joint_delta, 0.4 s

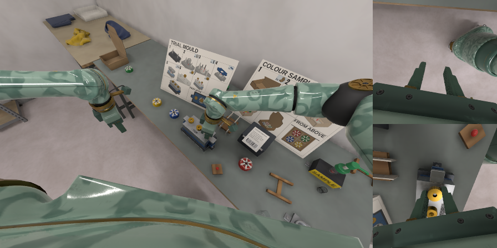R joints 88 12 -113 89 -118 77 -19, 432 -27 89, 0 1 -100, -97 23 1, 29. L joints 104 73 -119 125 105 -85 33, 354 332 169, 0 0 -100, -70 -71 0, 39. Torso joints 388. Base. Camera 119 14 613, 55 11 -83, 19 -98 0

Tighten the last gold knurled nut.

R457514560497435568984472 L500500500501500500501500
